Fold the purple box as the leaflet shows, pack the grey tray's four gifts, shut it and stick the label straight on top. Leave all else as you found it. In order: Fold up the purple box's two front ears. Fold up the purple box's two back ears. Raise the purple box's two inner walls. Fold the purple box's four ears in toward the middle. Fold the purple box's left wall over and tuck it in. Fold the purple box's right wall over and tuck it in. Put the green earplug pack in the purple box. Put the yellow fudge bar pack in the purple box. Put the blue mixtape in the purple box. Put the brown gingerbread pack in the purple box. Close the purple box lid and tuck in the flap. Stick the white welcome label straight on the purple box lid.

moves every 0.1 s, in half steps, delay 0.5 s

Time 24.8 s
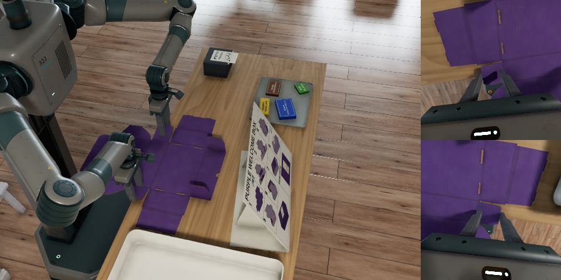C547 R419827498501600504474504404053e394729421 L439827575499600496475496403052e459743658

R495482513524500506500 L489482499482498517500
R495488502532500508500 L494488506476498523500
R495494493535502510500 L500492513473498524500
R494506481538502505500e411504445 L502506522468498521500
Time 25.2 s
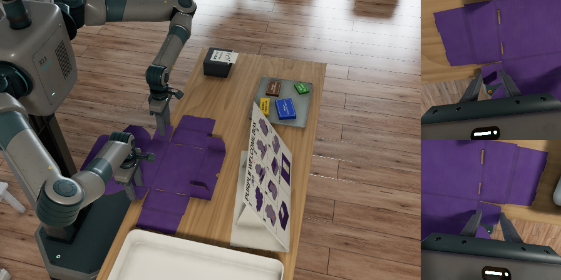C547 R419826499501600504474504404053e394729421 L439826575499600497475497403052e459742658

R493520471540504497500 L507520529464498517500
R493532471541504492500 L508534527461496513500
R496536482537504490500 L504538518463496510500
R500528500525504491500 L500528500474496506500
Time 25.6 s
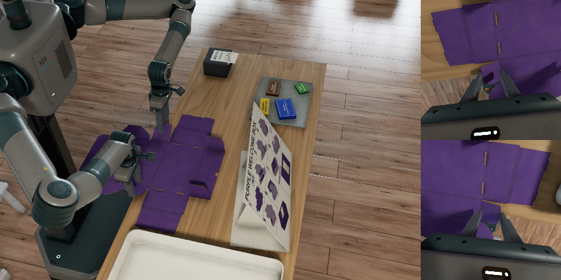C547 R418824500498599514474513404051e387728416 L438824575491599489476487404050e456741667

R506514519 L496514482
R510496533 L493494467
R511480542503500499500 L489480458
R512468550503500499500 L486468449496500500500
